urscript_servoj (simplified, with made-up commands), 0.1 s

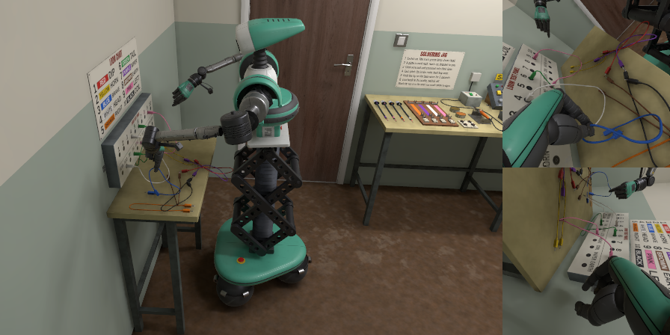R joints 31 94 -45 119 129 -21 -115, 478 -291 978, 75 0 -66, 0 100 0, 10, tips 15 29 124, 15 64 125, 7 44 74, -10 41 66, -22 39 59. L joints -46 99 36 103 -50 58 90, 428 331 950, 18 1 -98, -2 100 0, 0, tips 14 -43 126, 17 -51 126, 6 -45 63, -10 -43 56, -22 -42 51. Torso joints 290. Base. Camera 35 1625 1768, 1 -85 -52, -100 -3 4
right: servoj([0.5447, 1.6413, -0.7834, 2.0794, 2.2574, -0.3699, -2.0015])
right: rq_move(228)
right: set_thumb([0.015, 0.029, 0.124])
right: set_index([0.015, 0.064, 0.125])
right: set_middle([0.007, 0.044, 0.074])
right: set_ring([-0.010, 0.041, 0.066])
right: set_little([-0.022, 0.039, 0.059])
left: servoj([-0.8057, 1.7289, 0.6318, 1.7908, -0.8695, 1.0062, 1.5698])
left: rq_move(255)
left: set_thumb([0.014, -0.043, 0.126])
left: set_index([0.017, -0.051, 0.126])
left: set_middle([0.006, -0.045, 0.063])
left: set_ring([-0.010, -0.043, 0.056])
left: set_little([-0.022, -0.042, 0.051])
set_torso([0.290])
set_base([0.000, 0.000, 0.0000])

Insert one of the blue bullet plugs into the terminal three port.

right: servoj([0.5509, 1.6455, -0.7887, 2.0692, 2.2855, -0.3746, -2.0281])
right: set_middle([0.006, 0.044, 0.074])
right: set_ring([-0.010, 0.041, 0.065])
right: set_little([-0.022, 0.039, 0.060])
left: servoj([-0.7860, 1.5980, 0.5795, 1.9216, -1.0165, 0.9326, 1.6745])
left: set_thumb([0.017, -0.064, 0.118])
left: set_index([0.021, -0.031, 0.117])
left: set_little([-0.021, -0.041, 0.051])
set_base([0.000, 0.000, -0.0004])
